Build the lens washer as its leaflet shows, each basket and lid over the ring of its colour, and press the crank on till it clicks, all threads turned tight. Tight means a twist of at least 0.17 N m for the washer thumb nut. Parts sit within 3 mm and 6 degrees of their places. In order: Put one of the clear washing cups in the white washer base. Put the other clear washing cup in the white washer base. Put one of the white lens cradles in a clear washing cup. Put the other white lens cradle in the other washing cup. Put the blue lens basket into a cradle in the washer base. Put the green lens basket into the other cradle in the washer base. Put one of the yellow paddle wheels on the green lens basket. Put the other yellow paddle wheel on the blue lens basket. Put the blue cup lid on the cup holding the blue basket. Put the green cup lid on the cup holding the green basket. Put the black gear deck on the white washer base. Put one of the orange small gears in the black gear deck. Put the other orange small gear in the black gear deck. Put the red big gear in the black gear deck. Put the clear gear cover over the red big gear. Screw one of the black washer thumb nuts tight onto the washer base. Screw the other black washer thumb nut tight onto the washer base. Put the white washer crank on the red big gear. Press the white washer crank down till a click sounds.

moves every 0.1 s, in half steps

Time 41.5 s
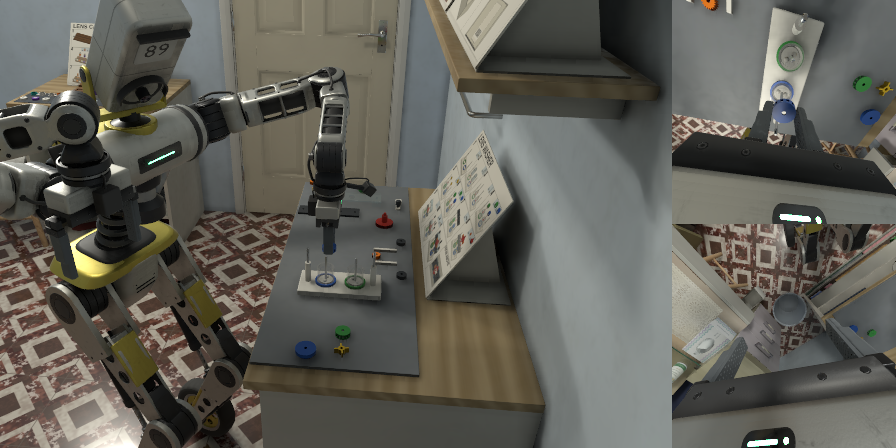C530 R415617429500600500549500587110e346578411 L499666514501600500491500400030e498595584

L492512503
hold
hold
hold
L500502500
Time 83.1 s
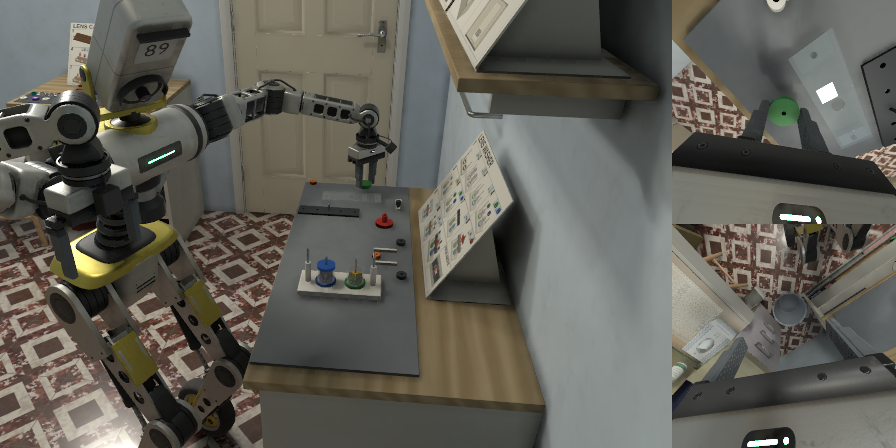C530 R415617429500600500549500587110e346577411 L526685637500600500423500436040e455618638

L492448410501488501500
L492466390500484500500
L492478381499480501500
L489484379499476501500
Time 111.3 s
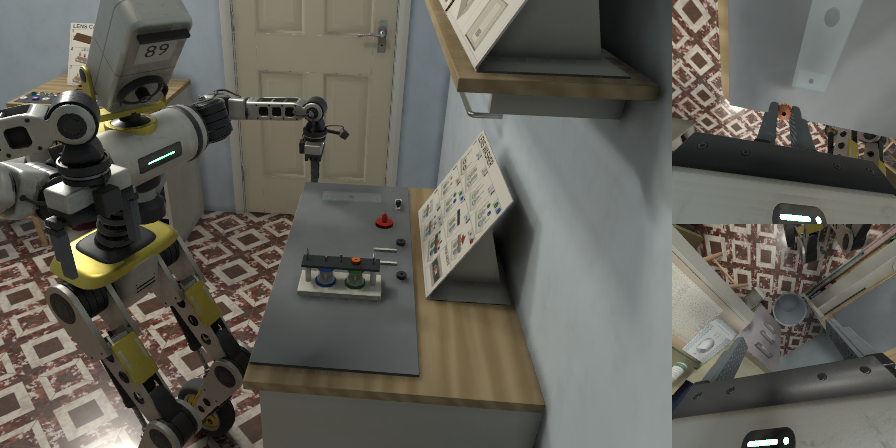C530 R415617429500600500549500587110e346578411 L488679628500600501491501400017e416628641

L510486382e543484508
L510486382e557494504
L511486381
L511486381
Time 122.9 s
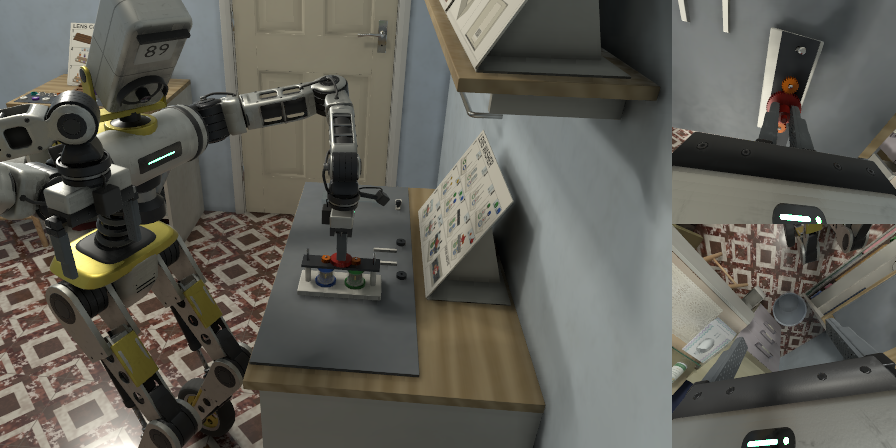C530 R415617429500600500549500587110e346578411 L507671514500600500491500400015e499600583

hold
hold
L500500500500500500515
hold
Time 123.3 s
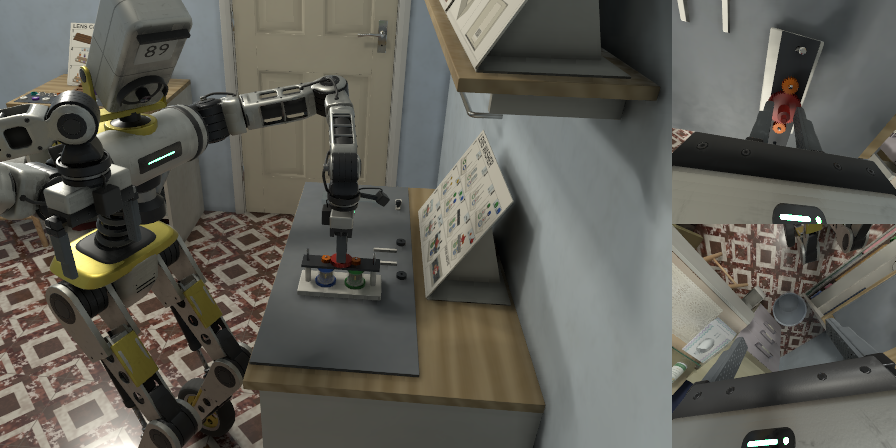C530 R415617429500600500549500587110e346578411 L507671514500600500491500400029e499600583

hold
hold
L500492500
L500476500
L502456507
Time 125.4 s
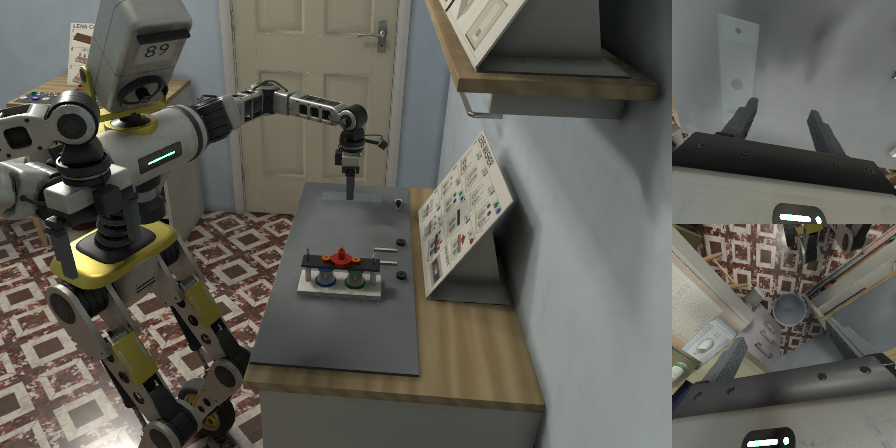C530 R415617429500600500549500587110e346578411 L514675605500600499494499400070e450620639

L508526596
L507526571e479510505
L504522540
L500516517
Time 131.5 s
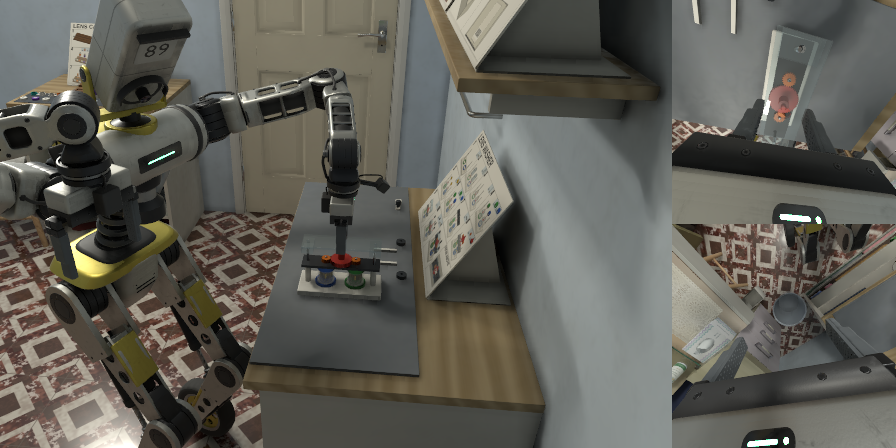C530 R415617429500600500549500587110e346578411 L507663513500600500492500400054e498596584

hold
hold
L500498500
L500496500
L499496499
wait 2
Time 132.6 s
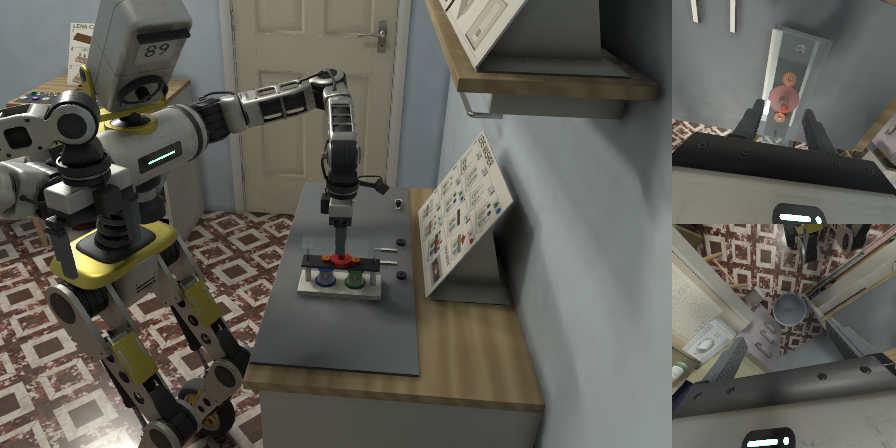C530 R415617429500600500549500587110e346578411 L506665513500600500492500400054e498596584

L500510500
L500510500
L500512500
L500512500
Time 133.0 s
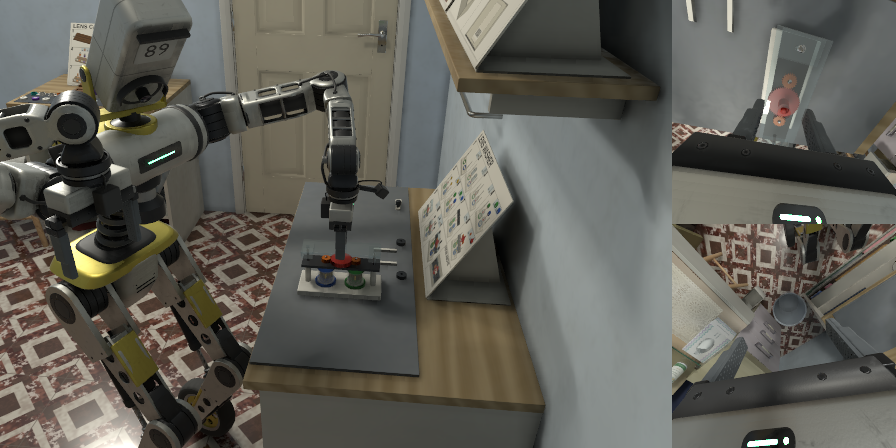C530 R415617429500600500549500587110e346578411 L506667513500600500492500400054e499597584

L500510500
L500510500
L500510500
L500510500
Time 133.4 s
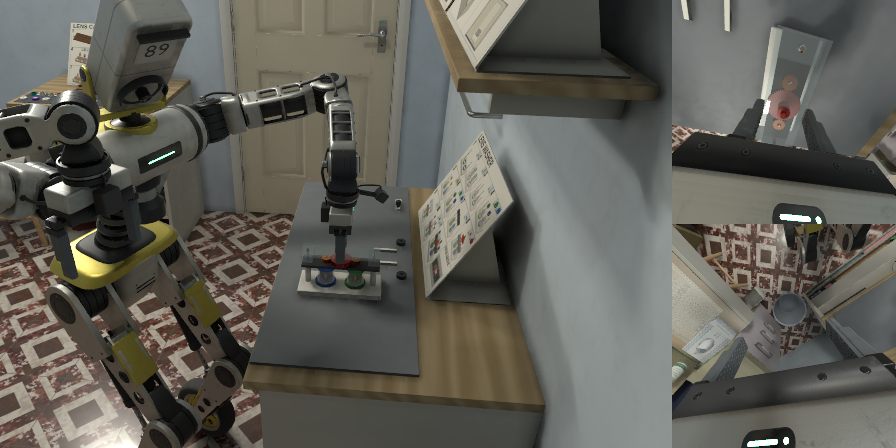C530 R415617429500600500549500587110e346578411 L506670513500600500492500400054e499598583

L500512500
L500510500
hold
hold
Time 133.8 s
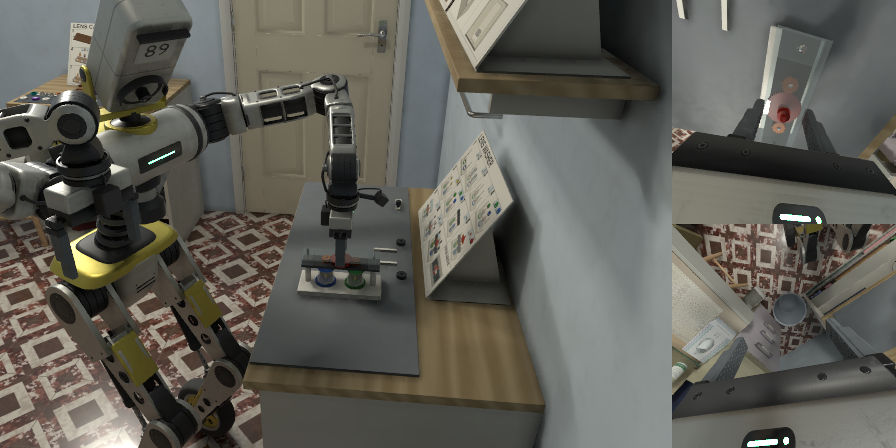C530 R415617429500600500549500587110e346578411 L506671513500600500492500400054e499599583

L500502500500500500514
hold
hold
hold
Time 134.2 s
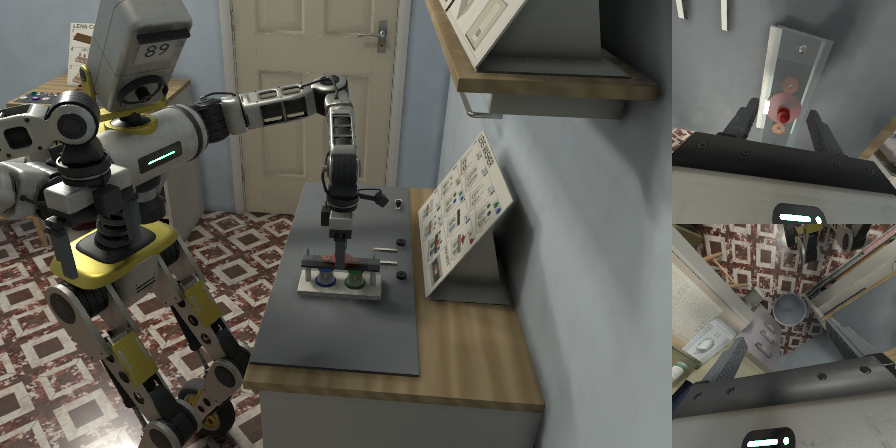C530 R415617429500600500549500587110e346578411 L506672513500600500492500400068e499599583

L500494500
L501480501
L509464503500498500500
L524452507500492500500
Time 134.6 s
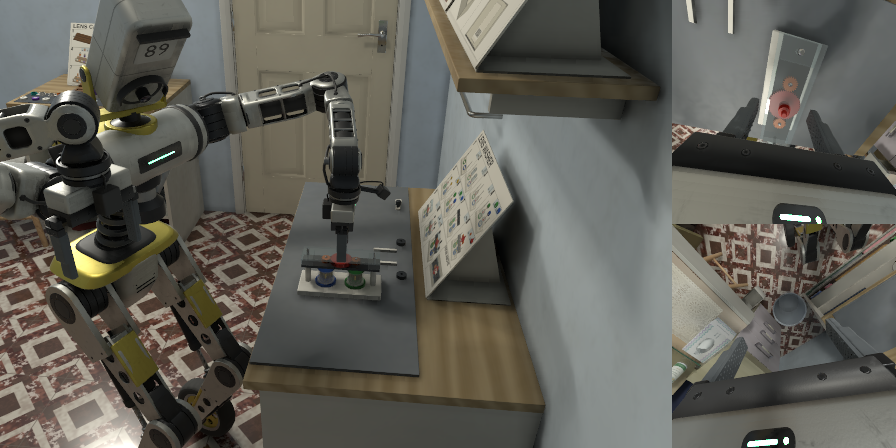C530 R415617429500600500549500587110e346578411 L508666514500600500494500400068e499598584

L548450513500484500473
L580474524500472500500
L601500530500460500500
L607514533500452500500
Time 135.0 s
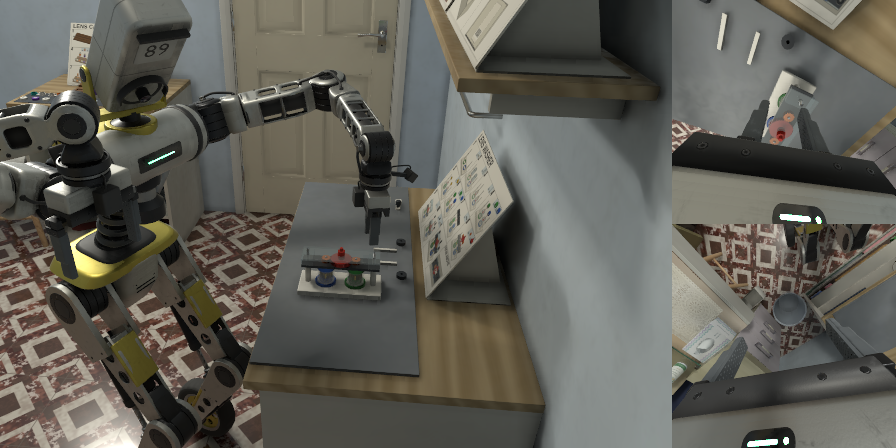C530 R415617429500600500549500587110e346578411 L526662519499600500518500402041e498597585

L600526529500452500500e507512481
L581554522501456499500
L557576516501464499500
L533582509500478497500
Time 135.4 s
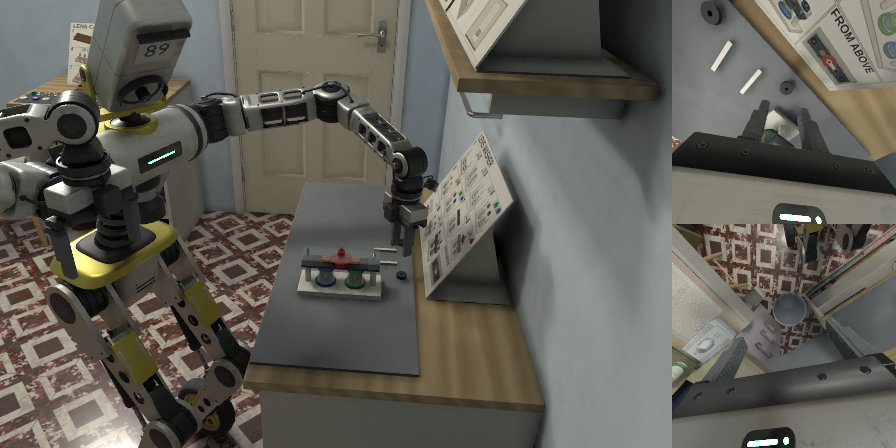C530 R415617429500600500549500587110e346578411 L542674524499600500547501412041e500602581

L514574503500488497500
L503552500
L500530500
L500512500
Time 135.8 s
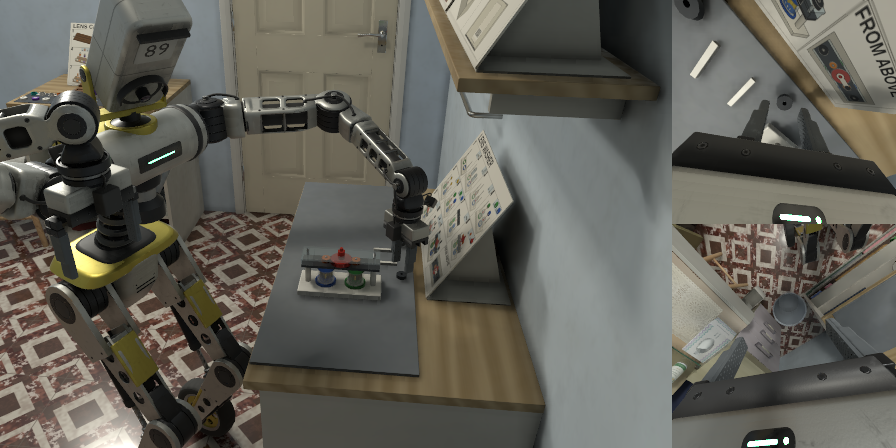C530 R415617429500600500549500587110e346578411 L543684524500600500550500413041e501608579

L500504500
hold
hold
L500512500
L500522500
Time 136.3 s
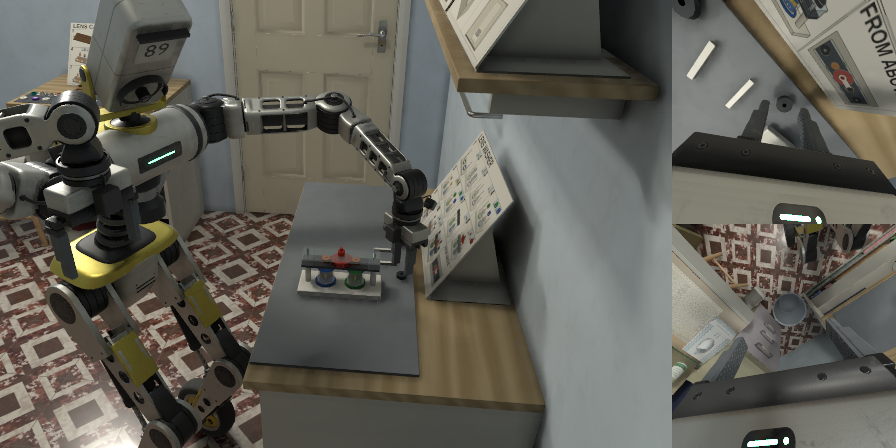C530 R415617429500600500549500587110e346578411 L543686524500600500550500413041e501609579

L500526500
L501524499
L501520499
L500514500
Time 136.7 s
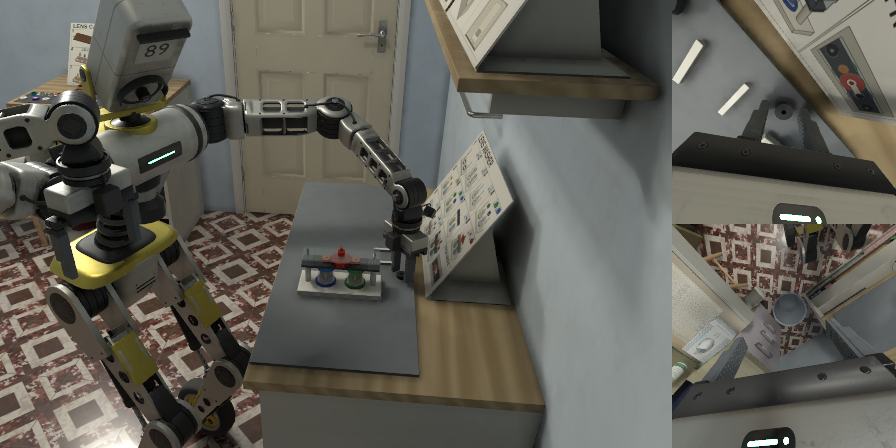C530 R415617429500600500549500587110e346578411 L543691524500600500550500413041e501611577

L500508500
L500504500
hold
L500500500500500500460
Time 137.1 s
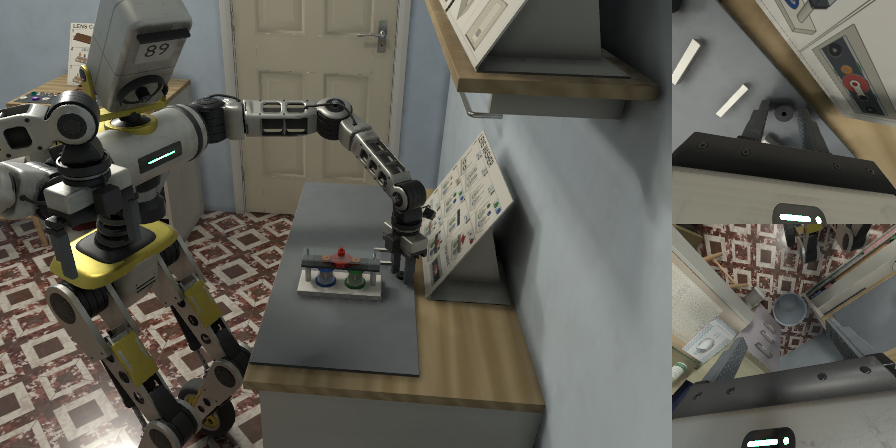C530 R415617429500600500549500587110e346578411 L543692524500600500550500413041e501612577

L500500500
hold
hold
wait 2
L500484500
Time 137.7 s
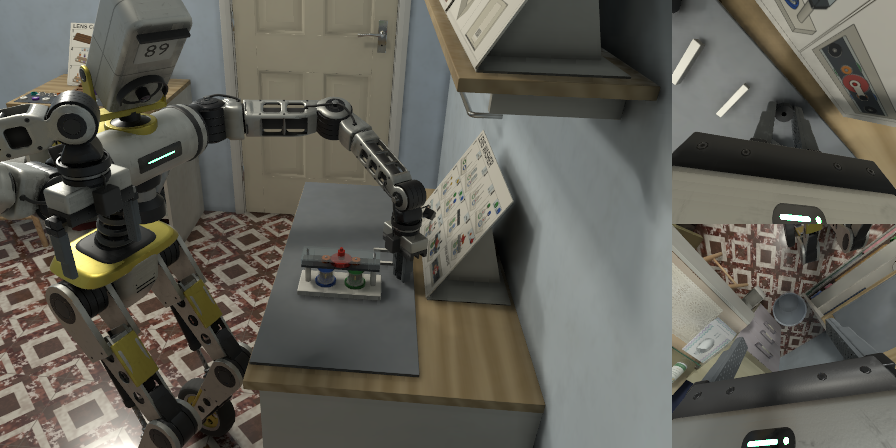C530 R415617429500600500549500587110e346578411 L543691524500600500550500413023e501612577

L499462499500496500500
L493432496500476500500
L488410492499456501500
L480404486499436501500e494444506
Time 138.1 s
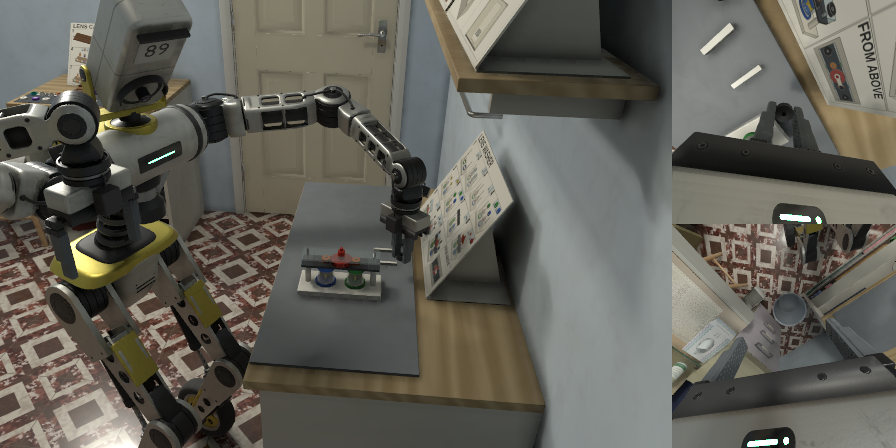C530 R415617429500600500549500587110e346578411 L541675523500600499569499428023e501605580

L470412479501422501500e492448503
L454426470501418501500e492456500
L443442462501424501500
L443470462501446501500
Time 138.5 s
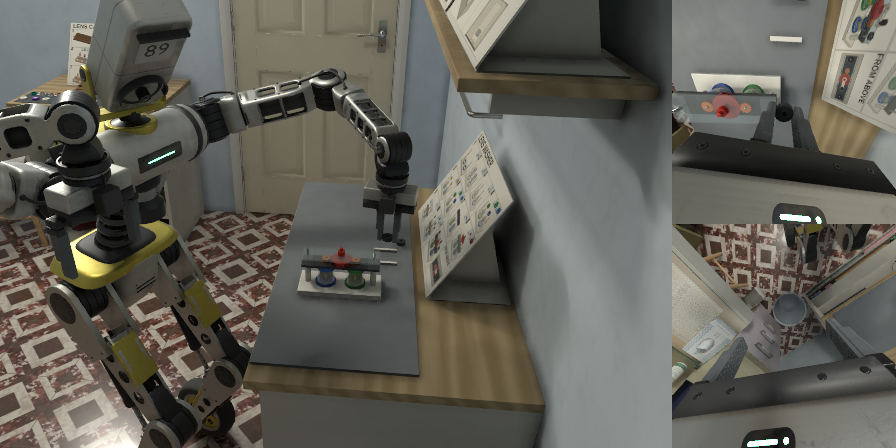C530 R415617429500600500549500587110e346577411 L531660516500600500597500477023e499595580

L451498467500468500500
L471516481499486501500
L488522492
L497516497
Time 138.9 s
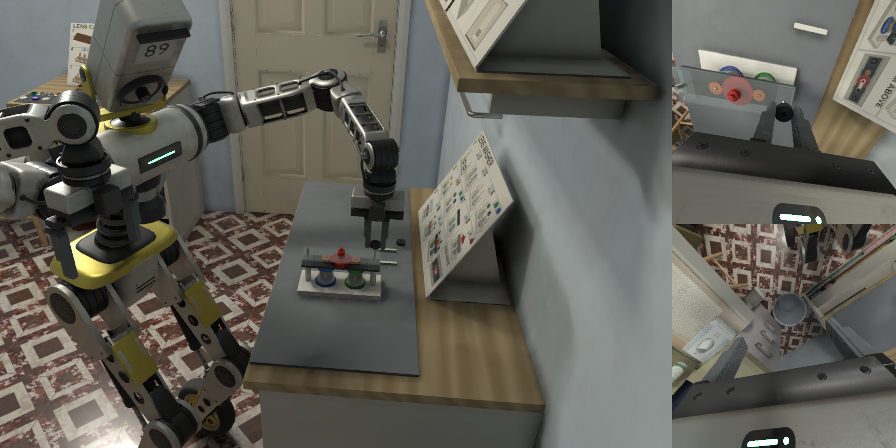C530 R415617429500600500549500587110e346577411 L525663512500600500599500487023e499594578

hold
hold
hold
L501504501
L500506500
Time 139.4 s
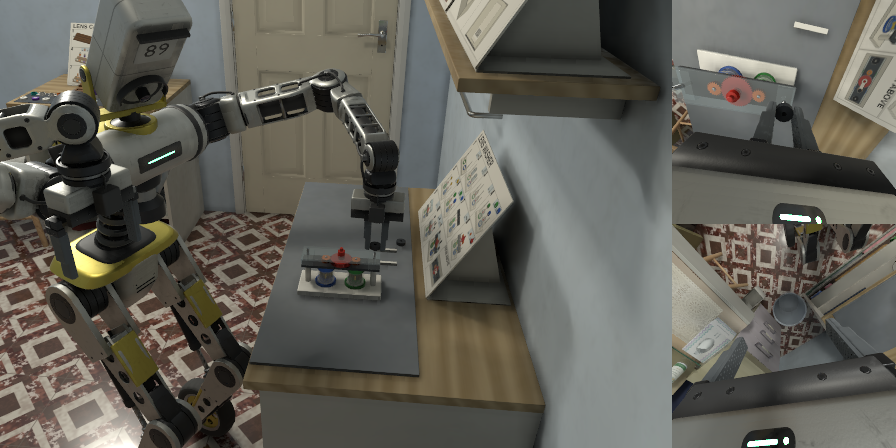C530 R415617429500600500549500587110e346578411 L525664512499600500599501486023e499595578

L500508500
L500510500
L500512500
L500512500
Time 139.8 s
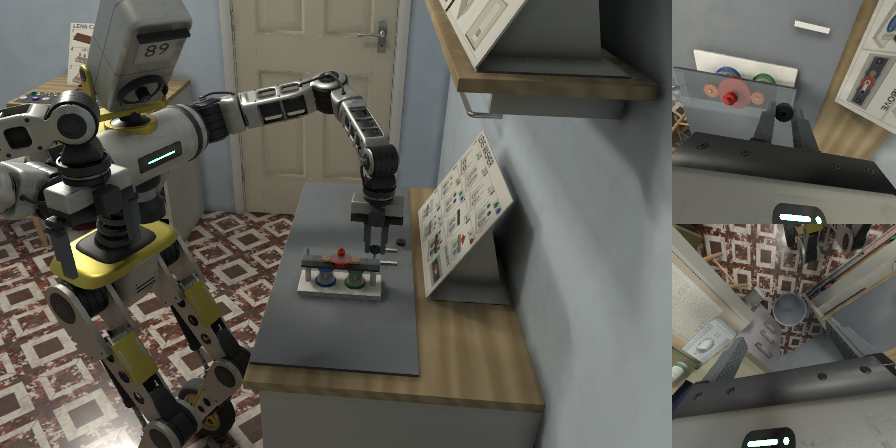C530 R415617429500600500549500587110e346578411 L525666512500600500599500486023e500596577

L500512500
L500508500
hold
hold
hold
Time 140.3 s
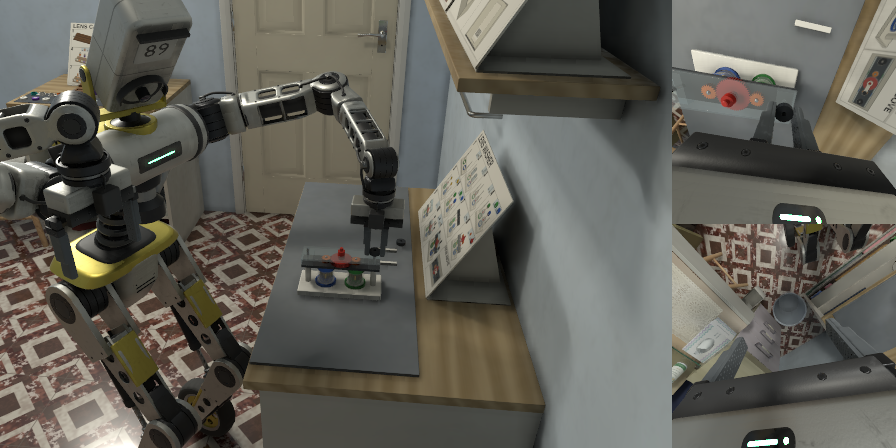C530 R415617429500600500549500587110e346578411 L525668512499600500599501486023e500596577

L500502500500506500500
L500502500500544500500
L500502500500586500500
L500502500499604499500
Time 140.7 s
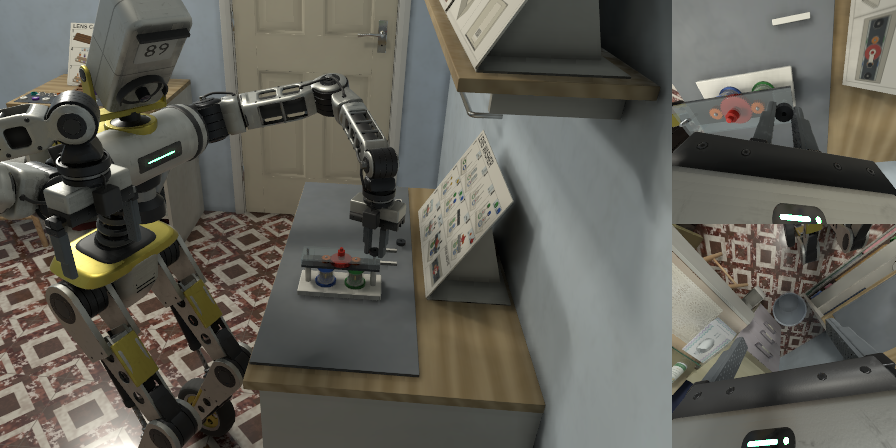C530 R415617429500600500549500587110e346578411 L525668512500600500584500446023e500597578

L500502500499608499500
L500502500500606500500e500504503
L500502500500606500500
L500502500500608500500
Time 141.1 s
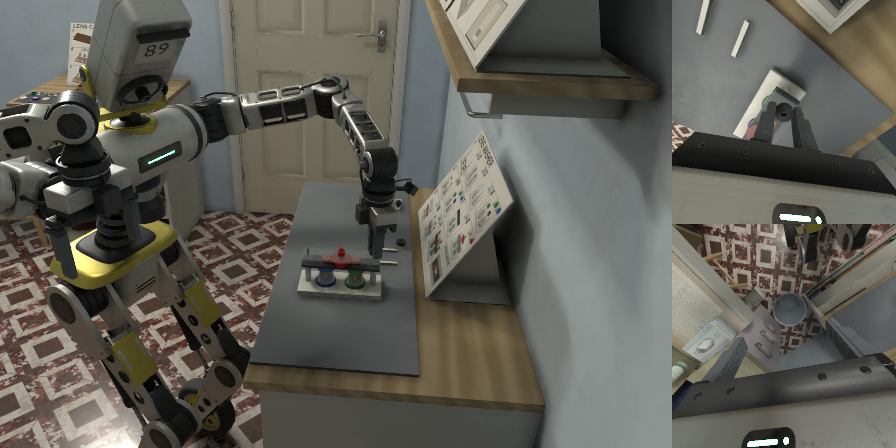C530 R415617429500600500549500587110e346577411 L525668512500600500518500402023e500599578

L500502500500608500500
L500502500500606500500
L500502500500606500500e499500504
L500502500500606500500
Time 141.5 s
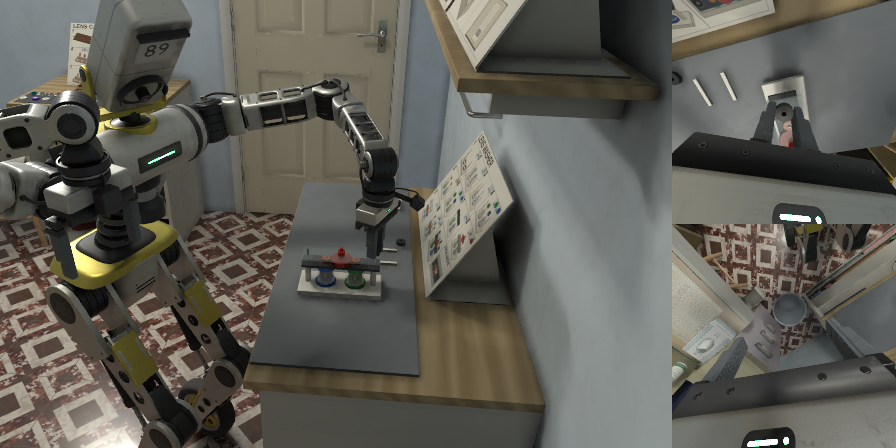C530 R415617429500600500549500587110e346578411 L525668512500600500440500420023e500600578

L500502500500606500500
L500502500500608500500
L500502500500608500500
L500502500500606500500
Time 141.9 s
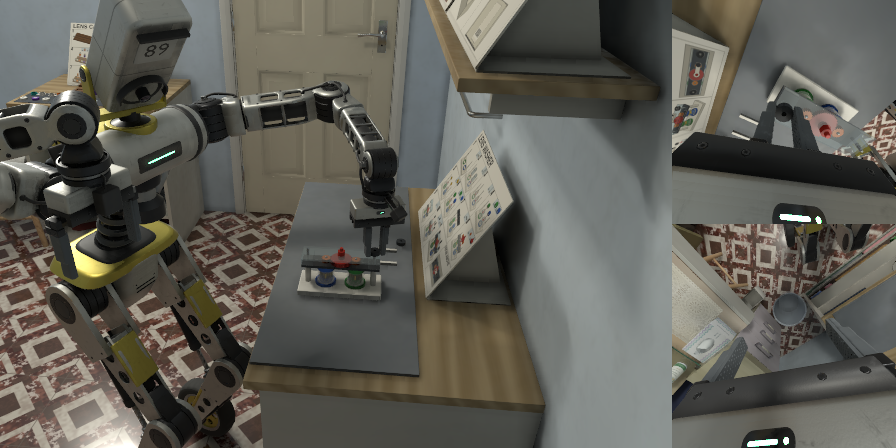C530 R415617429500600500549500587110e346578411 L525668512500600500402500479023e500602579

L500502500500606500500
L500502500500606500500e500500500
L500502500500606500500
L500502500500608500500
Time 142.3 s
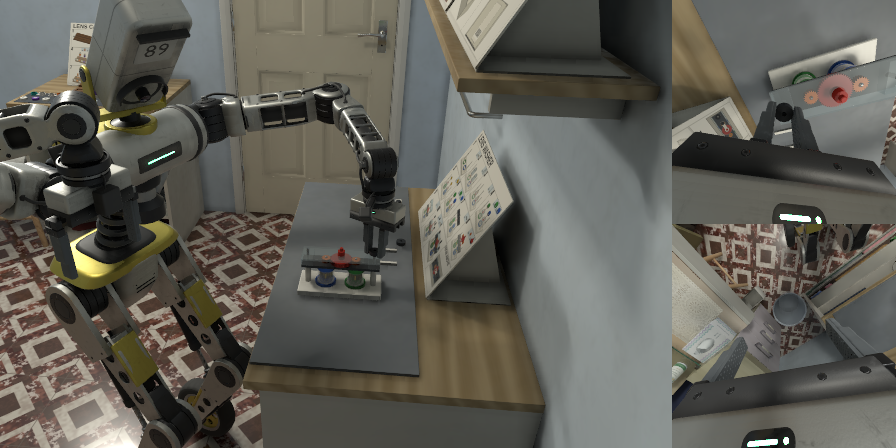C530 R415617429500600500549500587110e346578411 L525668512500600500424500565023e501603579

L500502500500608500500
L500502500500606500500
L500502500500606500500
L500502500500606500500e500500500
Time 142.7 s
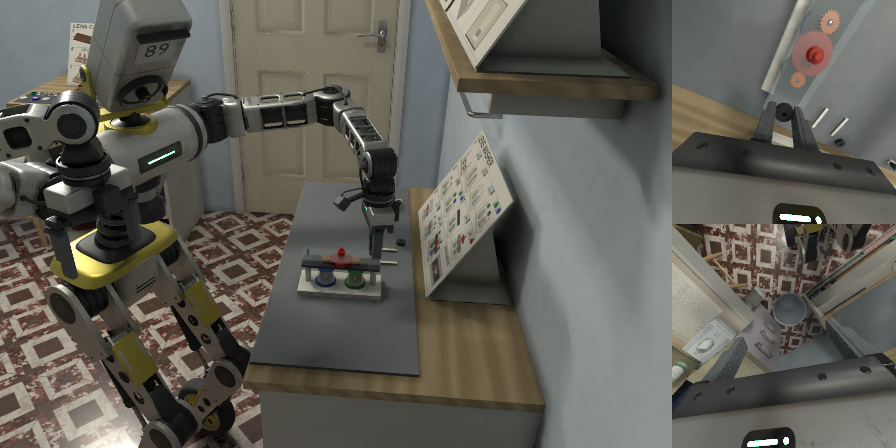C530 R415617429500600500549500587110e346578411 L525668512500600500495500600023e501605579

L500502500500606500500
L500502500500608500500
L500502500500600500500
L500502500500562500500
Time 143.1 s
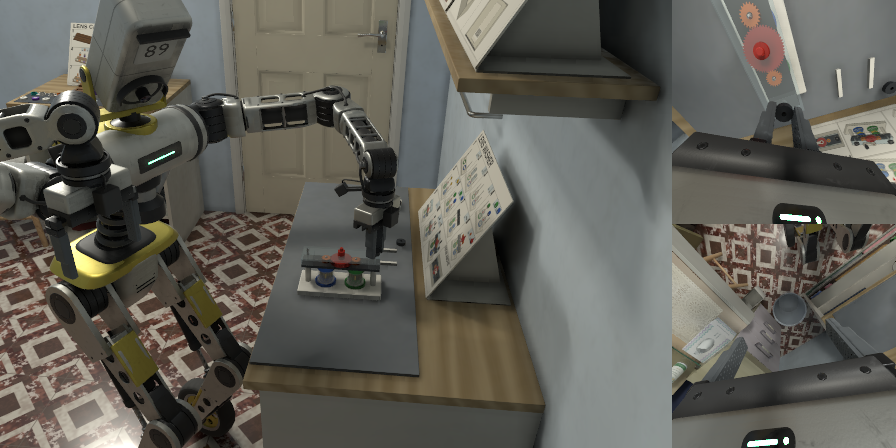C530 R415617429500600500549500587110e346578411 L525668512500600500564500576023e501605579

hold
hold
hold
L500502500500456500510
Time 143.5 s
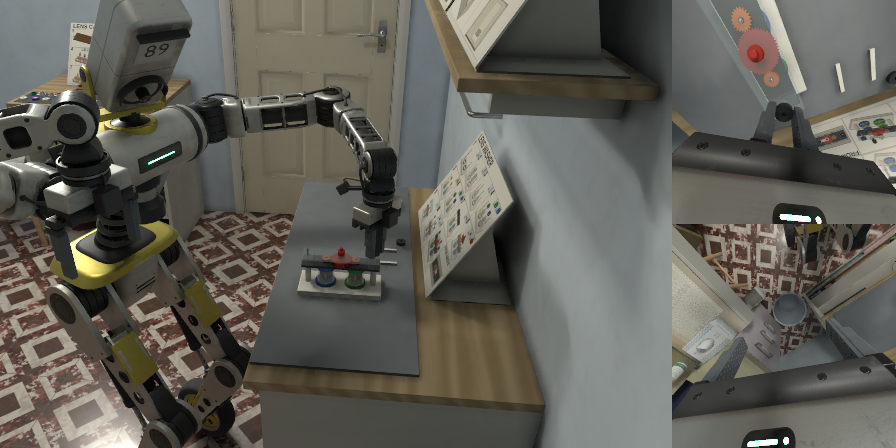C530 R415617429500600500549500587110e346578411 L525668512500600500564500577023e501605579

L500502500500414500509e499492501
L500502500500400500500
L500498500500398500500
L500498500500398500500
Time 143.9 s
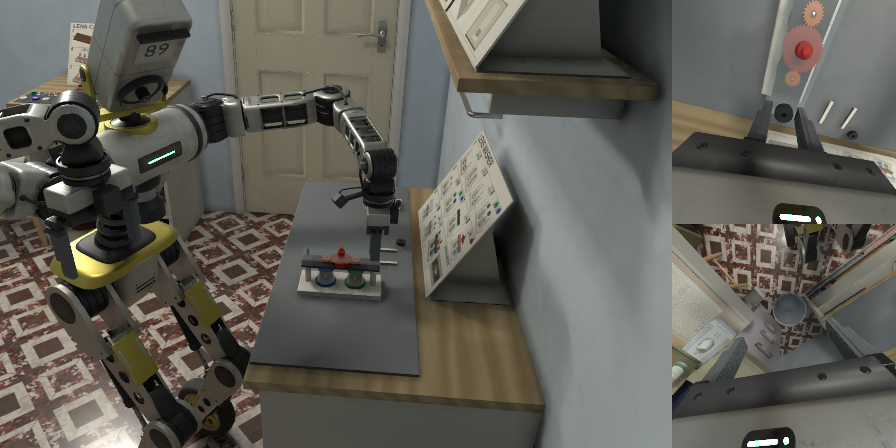C530 R415617429500600500549500587110e346578411 L525668512500600500493500600032e501604579

L500498500500400500500
L500500500500400500500e499494501
L500500500500400500500
L500500500500400500500
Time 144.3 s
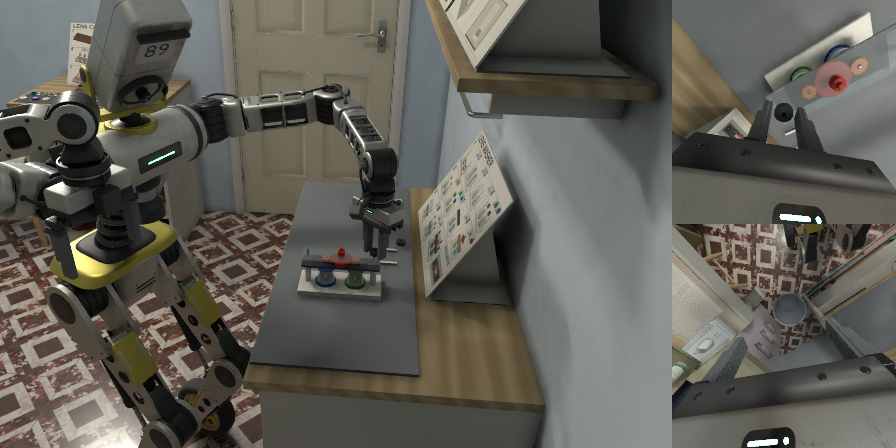C530 R415617429500600500549500587110e346578411 L525668512500600500426500567032e501603579

L500500500500398500500e499492501
L500500500500398500500
L500500500500400500500
L500500500500400500500
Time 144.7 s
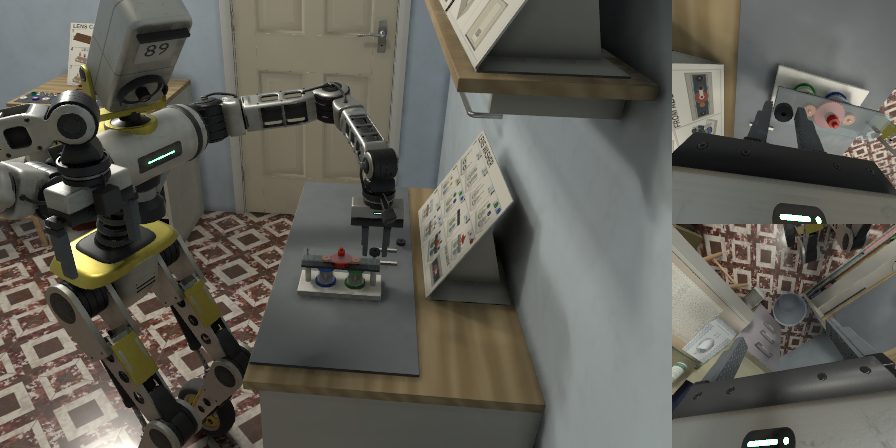C530 R415617429500600500549500587110e346577411 L525668512499600500400499505032e501602579

L500500500499400499500
L500500500500400500500e499488499
L500500500500400500500
L501500499500400500500
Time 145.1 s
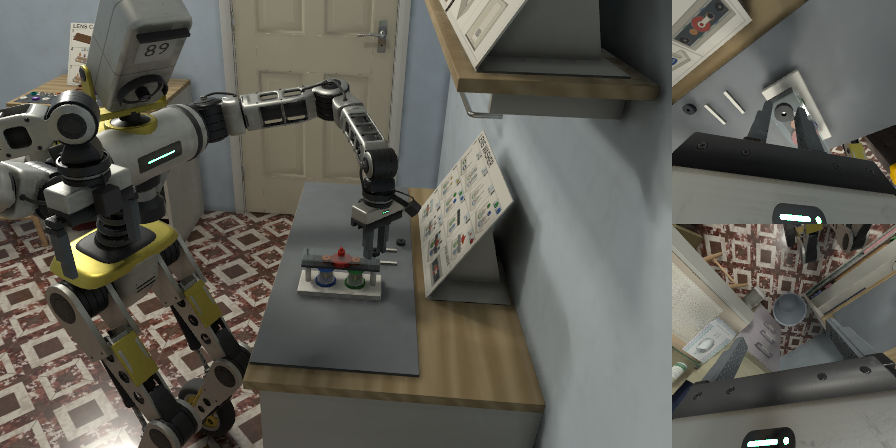C530 R415617429500600500549500587110e346577411 L525668512500600500431500427032e500601579

L500500500500398500500
L500500500500398500500
L500500500500400500500
L500500500500400500500e498488496
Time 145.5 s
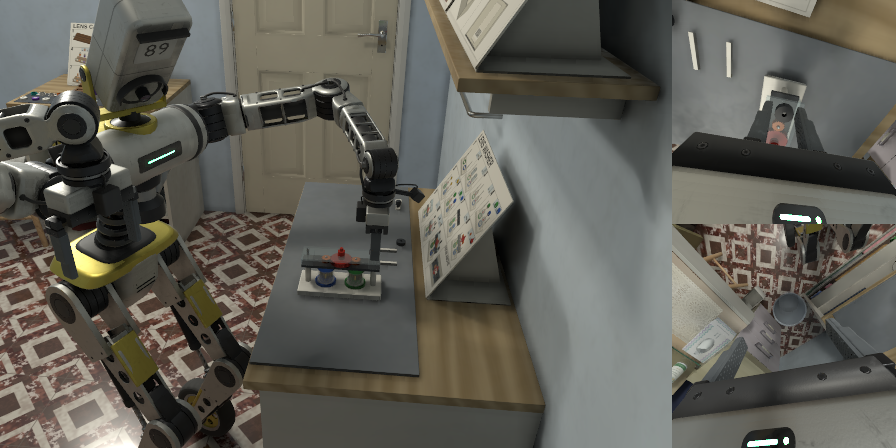C530 R415617429500600500549500587110e346577411 L525668512500600499502499400032e500600579

L499500499501400501500
L499500499501400501500
L501500501500400500500
L500500500500398500500
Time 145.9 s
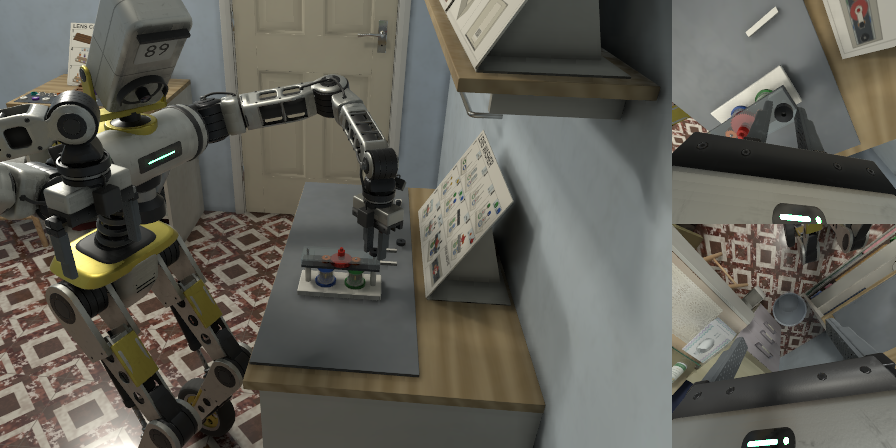C530 R415617429500600500549500587110e346578411 L525668512500600500564500423032e500598578

L500500500500402500500
L500500500500424500500
L500500500500448500500
L500500500500468500500
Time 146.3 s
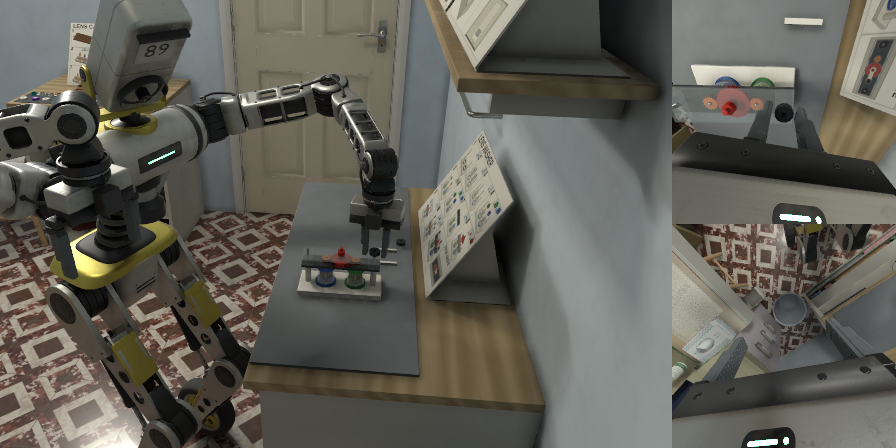C530 R415617429500600500549500587110e346578411 L525668512500600500597500474032e500597578

L500500500500484500500e498490496
hold
hold
hold
L500500500500500500468
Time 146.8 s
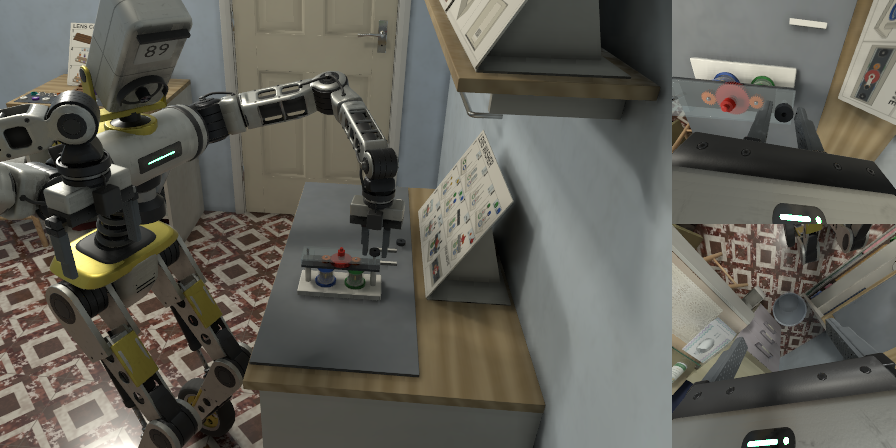C530 R415617429500600500549500587110e346578411 L525668512500600500598500479032e500596577

hold
hold
hold
L500500500500524500500
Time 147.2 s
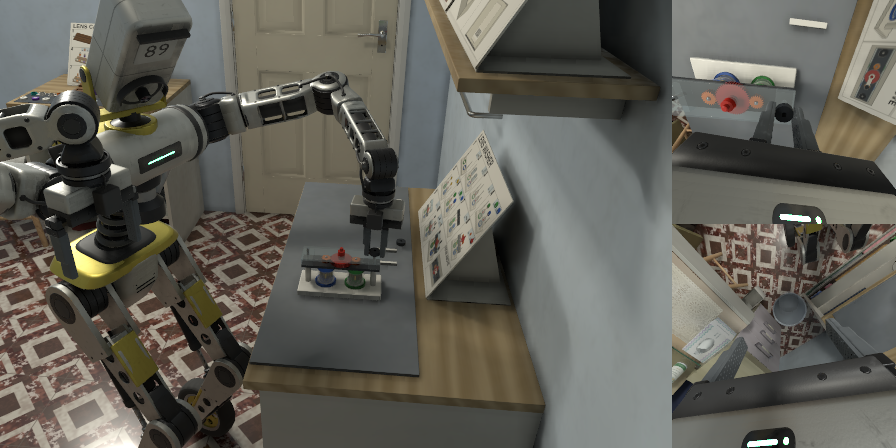C530 R415617429500600500549500587110e346578411 L525668512500600500598500479024e500596577

L500500500500568500500
L500500500500596500500
L500500500500604500500
L500500500500606500500
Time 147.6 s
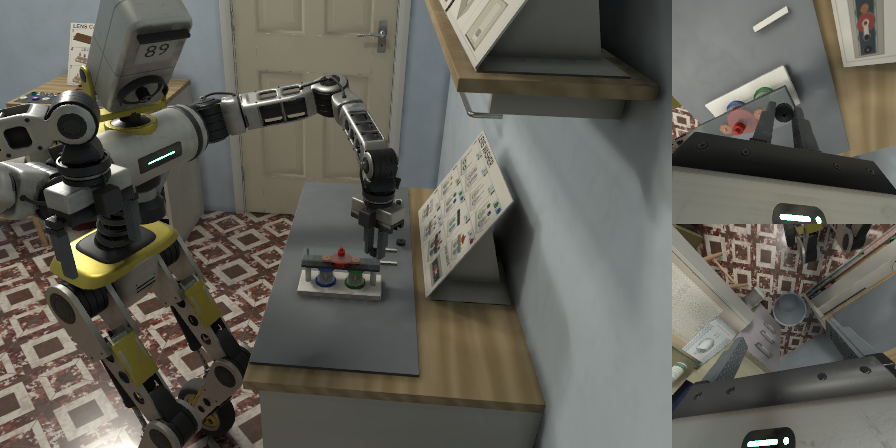C530 R415617429500600500549500587110e346578411 L525668512500600500566500424024e500598578

L500500500500606500500
L500500500500604500500
L500500500500604500500e500500500
L500500500500606500500
